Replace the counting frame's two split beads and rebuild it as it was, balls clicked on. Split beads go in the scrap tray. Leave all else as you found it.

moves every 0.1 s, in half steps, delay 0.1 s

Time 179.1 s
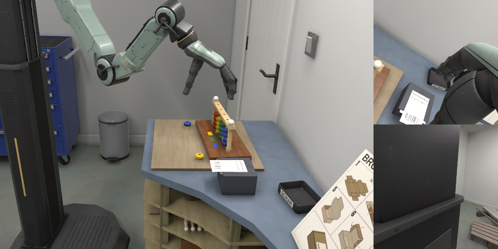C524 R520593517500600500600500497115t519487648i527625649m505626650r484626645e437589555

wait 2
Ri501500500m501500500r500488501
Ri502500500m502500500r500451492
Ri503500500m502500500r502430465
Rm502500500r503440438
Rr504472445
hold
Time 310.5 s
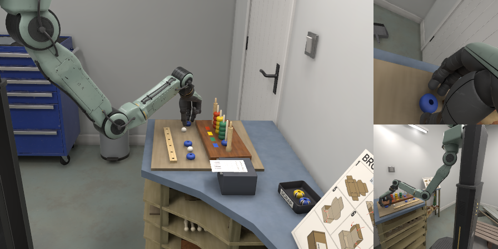C524 R505661620500600500538500593041t520526648i530586650m508586650r487548580e437631536

R500504500
hold
R500500498
Rt500501501i500497500m500497500
R500502500t500505501i500494500m500494500
R498502502t500508500i500491500m500491500
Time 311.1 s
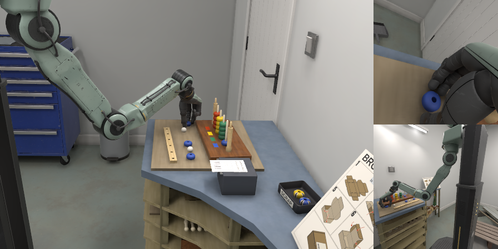C524 R505663620500600500538500592040t520526649i530586650m508586650r487548580e436632535

Rt500511500i500494500m500494500
Rt500507499i500494499m500494499
Rt500504499i500498499m500498499
Rt501510497i500495499m500496498r500500498
Rt501516495i499494498m500494497r500500496
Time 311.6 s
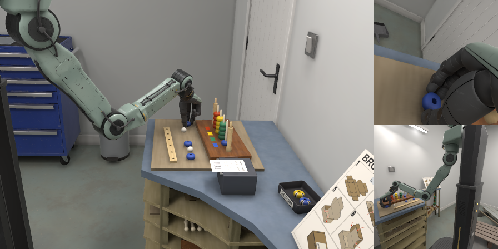C524 R504663620500600500538500592027t519531649i531577650m508577650r487548580e436632535

R500498500t502518495i499493498m499493497
R506476492500502500500i499492498r500500496
R512450482500506500500i499491498m499492498r500500497
R523430465500510500500r500500497
R533420449500512500500r500501497
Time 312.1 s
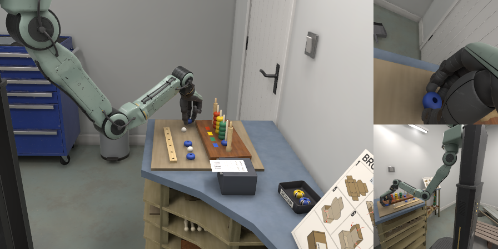C524 R506658618500600500540500592025t520533648i531577650m507577650r487549574e437631535

R543420439500512500500
R547424433500512502500t501515497r500501497
R546428429498512502500
R548432427498512500500r500501497
R550440425498512500500
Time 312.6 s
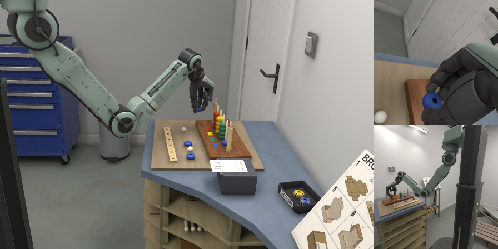C524 R517637601500600500551500586025t520533649i531577650m507577650r487550570e446627533

R554446419498514500500
R556456415500514500500r500501499
R558468413500512500500
R558488411498512500500
R556506415498512500500
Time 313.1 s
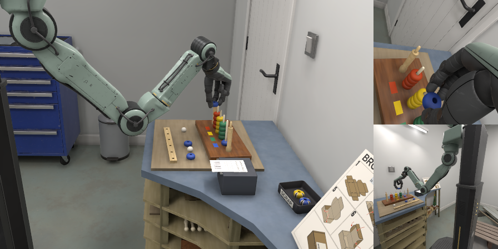C524 R532623578500600500561500579025t520533649i531577650m507577650r487551568e458622525

R545522433500510500500
R531528455500508500500
R516520478
hold
hold
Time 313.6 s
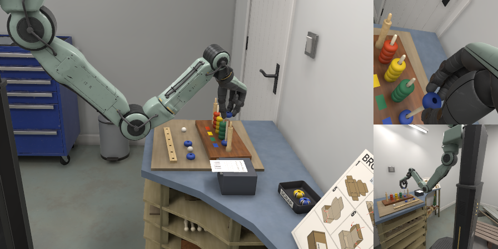C524 R543628562499600500567500574025t520533649i531577650m507577650r487551568e460622517

R498500500
hold
R500500498
R500506500
R500516500
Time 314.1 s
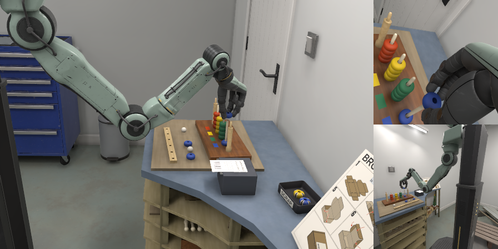C524 R543628562500600500567500574025t520533649i531577650m507577650r487551568e460622517

R498526502t500515496m501493497
R500530502
R500540502
R498556500
R500566500
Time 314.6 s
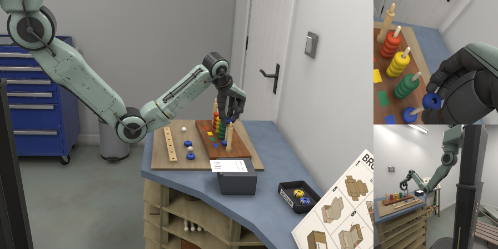C524 R542636562500600500567500574025t519533649i531577650m508577650r487551568e457625517

R500568500
R500556498
R500540498
R500522500
hold
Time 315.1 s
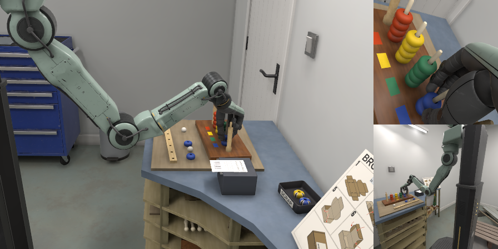C524 R543652562499600500567500574025t519533649i531577650m509577650r487551568e451630515

hold
hold
R500502500t501512497i498493498m500494498
Rt500504499i499498499m500498499
Rt500499500i500501500m500501500
R500502498
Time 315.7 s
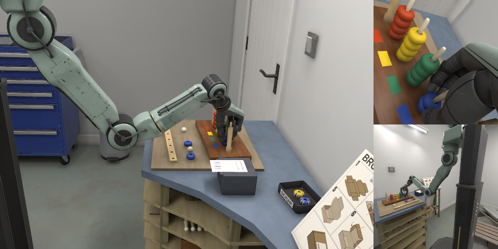C524 R542653562500600500567500574026t519532649i531577650m509577650r487551568e450630515

Ri500501500m500501500
R500496500t500499500i500501500m500501500
R500472500t500497500i500503500m500503500
R500442500t500493500i500508500m500507500r500499503
R500420500t500495500m500507500r500498507
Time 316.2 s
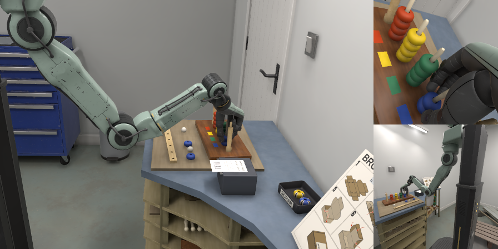C524 R542650562500600500567500574030t519530649i531580650m509580650r487551568e451630515

R500410500t500498500m500504500r500497508
R496420500i499501500r500498508
R488436504
R460462509r500500503
R430486514
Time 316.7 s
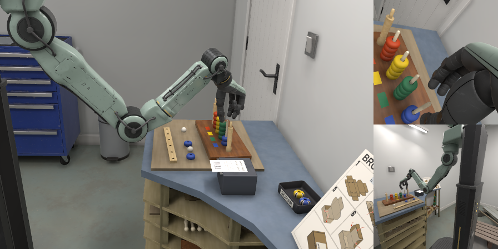C524 R541629562500600500567500574041t519526649i531587650m509586650r487548578e459624517

R414516516r500500501
R410540516
R416560514
R426572512
R436580511
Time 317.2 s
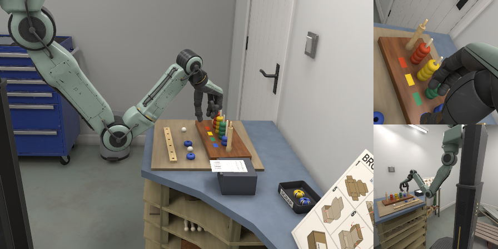C524 R519635566500600500567500574041t519526649i530586650m509586650r487548579e442634517

R444582509
R458570507500500500500
R474552505
R488528502
R496510500
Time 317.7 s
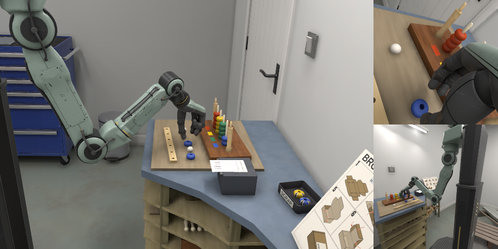C524 R506654569500600500567500574041t519526649i530586650m509586650r487548579e423643512

hold
hold
R502516500
R504534500
R502536498
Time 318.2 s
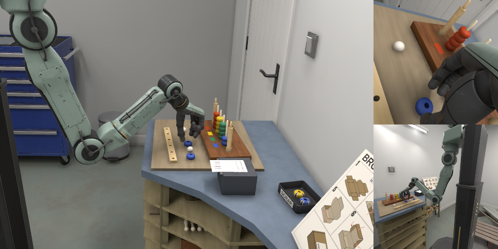C524 R506657569500600500567500574041t519526649i530586650m509586650r487548579e422643512

R500528498
R500514500
hold
R500500500
hold
Rt500503500i500498500m500497500
Rt500506500i500494500m500494500
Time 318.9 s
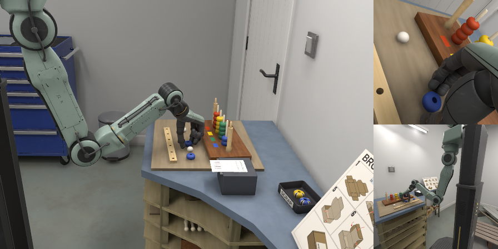C524 R506663569500600500567500574041t519526649i530586650m509586650r487548579e419644510

R500502500t500509500i500491500m500491500
Rt500505500m500494500
Rt500506500i500494500m500494500
R500502502t501504499i500498499m500498499
Rt501511497i500496498m499496498r500501498
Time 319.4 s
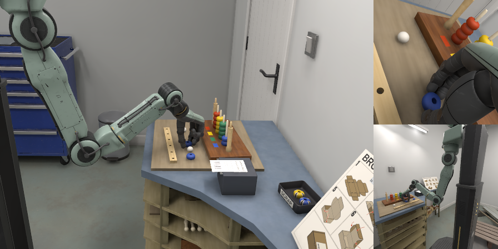C524 R506663568500600500567500574028t519531650i531578650m509578650r487548579e419644510

Rt502517495i499494498m499494497r500500496
R502498500t502518495i499493498
R504476500m500493497r500500497
R510450500t501515496i499491498r500500497
R522428496r500500497
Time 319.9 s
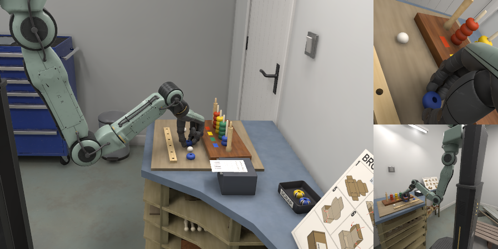C524 R506661569500600500567500574025t520534648i531578650m508577650r487548575e420644511

R536416493r500501497
R550412491r500501497
R560418489
R568424486r500501497
R574432486
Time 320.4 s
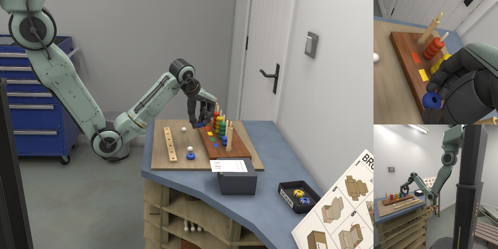C524 R517639567500600500567500574024t520534648i531578650m508577650r487549571e439636516

R582444486
R586460484r500501498
R574486486
R554508489
R528510493
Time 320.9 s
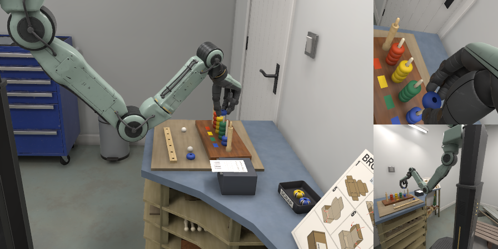C524 R539626563499600500567501574024t519534648i532578650m508577649r487551567e459623518

hold
hold
R498502502
R498504502
R498514502
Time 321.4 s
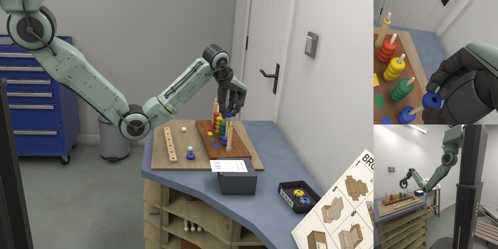C524 R543628562500600500567500574024t519534648i532578650m508577649r487551567e460622517

R498524502
R498534502
R500542500
R500558500
R500566500
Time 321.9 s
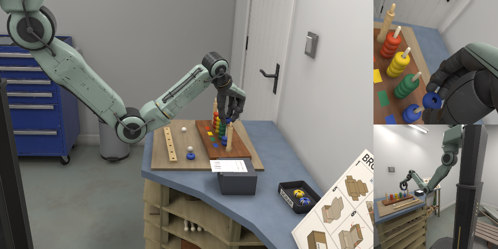C524 R542635562500600500567500574024t519534648i532577650m508577650r487551567e457625517

R498558500
R500540500
R500520500
hold
hold
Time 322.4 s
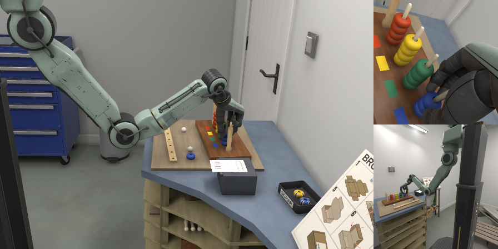C524 R542648562500600500567500574024t519534648i532577650m508577649r487551567e452629515

R500502500t501511497i498493498m500495498
R500504500t500504499i499498499m500498499
Rt500499500i500501500m500501500
hold
Ri500501500m500501500
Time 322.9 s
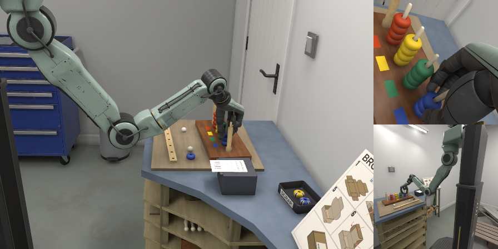C524 R542648562500600500567500574026t519532648i531578650m508578649r487551567e452629515

R500496500t500499500i500501500m500501500
R500472500t500497500i500503500m500503500
R500444500t501493500i500508500m500508500r500499504
R500426500t501495500i500507500m500507500r500497507
R498422498t501498500i499504500m500504500r500497508
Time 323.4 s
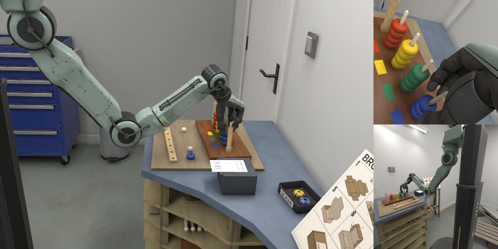C524 R542642562500600500567500574035t519528649i532582650m508582650r487551568e454628516

R492426494r500499507
R480440488r500500505
R455470473r500500504
R433498459
R423528454r500500501
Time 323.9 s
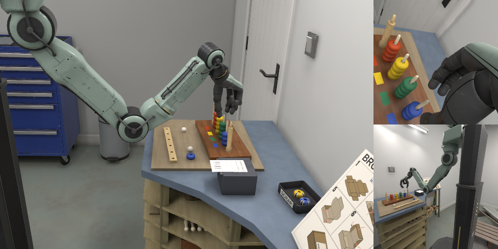C524 R537625559501600500567499574041t520526648i531586650m508586650r487548578e458625516

R423550456
R431566460
R437576461
R445582465
R451584471
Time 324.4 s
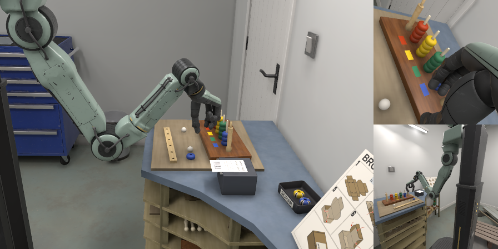C524 R517639547501600500567499574041t520526648i531586650m508586650r487548579e437638508

R464572479
R478554486
R490528494
R496510498
hold
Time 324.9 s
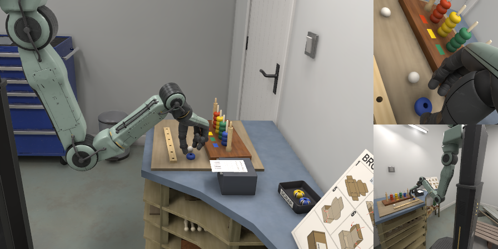C524 R509656542500600500567500574041t520526648i531586650m508586650r487548579e421644503

R500500498
R500502500
R502516500
R500530502
R500532502
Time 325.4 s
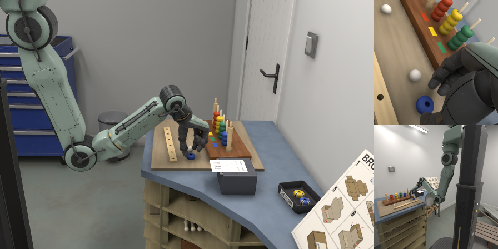C524 R509658542500600500567500574041t520526648i531586650m508586650r487548579e420645503

R500526502
R500516500
hold
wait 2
R498500500t500503500i500496500m500497500
R498502500t500506500i500493500m500494500
